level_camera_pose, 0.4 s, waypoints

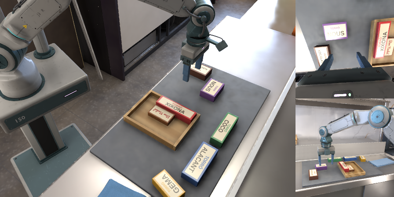R 150 589 697, 0 100 -2, -60 -2 -80, 75. Camera 680, -1 72 69, 100 1 0
R538647424500600498440498420075

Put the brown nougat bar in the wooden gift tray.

R548649445500600498440499420075
